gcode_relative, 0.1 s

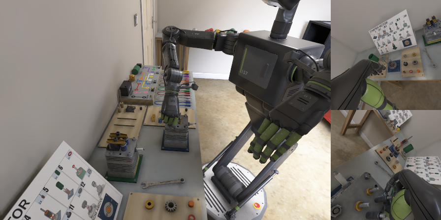R 468 -53 115, 17 -3 -98, 37 93 3, 2, tips 14 35 106, 19 59 109, 6 45 62, -10 43 56, -22 41 51. L 405 345 339, 0 0 -100, -100 0 0, 96, tips 15 12 123, 21 -106 124, 4 -106 125, -13 -107 122, -28 -104 102. Base. Camera 780 530 652, -36 -74 -56, -90 43 2

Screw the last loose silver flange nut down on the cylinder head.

T1 G91 G1 X0.0 Y0.0 Z0.0 A0.0 B0.0 C0.0 S5.2
T1 M100 (thumb) 0.0 -2.1 0.0
T1 M100 (index) 0.0 1.9 0.0
